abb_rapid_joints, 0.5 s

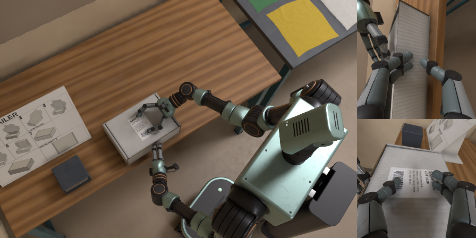R joints 17 -7 61 59 -61 -13, 575 18 904, 35 82 -45, 93 -28 22, 60, tips 0 -39 146, 12 38 147, -12 39 146. L joints -11 -1 82 74 -47 -80, 461 62 852, 58 -71 -40, -45 14 -88, 14, tips 0 16 145, 12 -15 147, -12 -15 147. Torso joints 851. Base. Camera 160 475 2476, 18 -33 -93, -79 -61 6
T_ROB_R: MoveAbsJ [16.6,-7.3,61.2,58.8,-60.8,-13.2], vmax, fine, tool0;
T_ROB_R: g_MoveTo 60.3;
T_ROB_R: Set_thumb [0.0,-39.2,145.7];
T_ROB_R: Set_index [11.5,37.8,146.7];
T_ROB_R: Set_middle [-11.5,38.6,146.4];
T_ROB_L: MoveAbsJ [-11.2,-1.4,81.8,73.6,-47.1,-79.6], vmax, fine, tool0;
T_ROB_L: g_MoveTo 13.9;
T_ROB_L: Set_thumb [0.0,16.2,145.4];
T_ROB_L: Set_index [11.5,-14.9,146.6];
T_ROB_L: Set_middle [-11.5,-14.6,146.9];
Set_torso [850.9];
Set_base [0.0,0.0,0.0];

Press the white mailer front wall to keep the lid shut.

T_ROB_R: MoveAbsJ [16.2,-7.5,61.5,58.4,-60.8,-12.9], vmax, fine, tool0;
T_ROB_R: g_MoveTo 65.7;
T_ROB_R: Set_thumb [0.0,-44.3,145.6];
T_ROB_R: Set_index [11.5,38.0,146.9];
T_ROB_L: MoveAbsJ [-11.1,-1.4,81.8,73.5,-47.1,-79.5], vmax, fine, tool0;
T_ROB_L: g_MoveTo 14.8;
T_ROB_L: Set_thumb [0.0,16.6,145.2];
T_ROB_L: Set_index [11.5,-14.4,146.7];
T_ROB_L: Set_middle [-11.5,-16.5,146.8];
